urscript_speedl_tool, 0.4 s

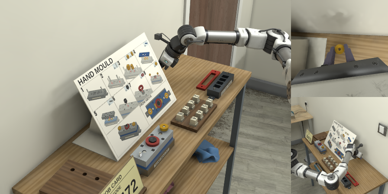R 32 834 1467, -56 81 15, 26 0 97, 29. Camera 894, 0 55 84, 100 1 0

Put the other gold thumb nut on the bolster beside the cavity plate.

speedl(in_tool([-0.106, -0.057, -0.196, 0.10, -0.01, -0.13]), a=5)
rq_move(255)
